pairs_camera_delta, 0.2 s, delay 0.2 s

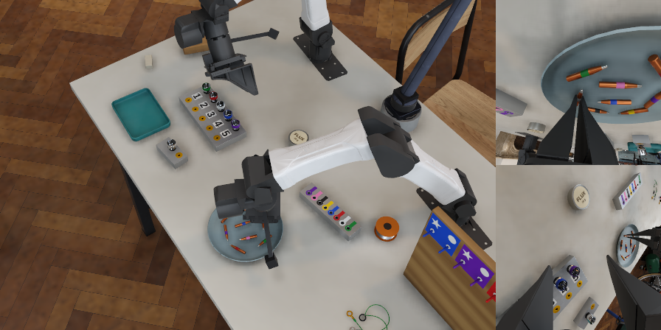R 9 -188 1426, 28 92 27, 20 22 -96, 75. L 35 127 1317, 4 11 99, -100 0 4, 5. Camera 1162, -2 -58 -81

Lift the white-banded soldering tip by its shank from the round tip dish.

R: position x=+1 y=+4 z=-2 rotation rx=-0.3 ry=-2.8 rz=-1.1 | L: position x=+3 y=-4 z=-6 rotation rx=-1.3 ry=+0.1 rz=+0.9 grip=-5
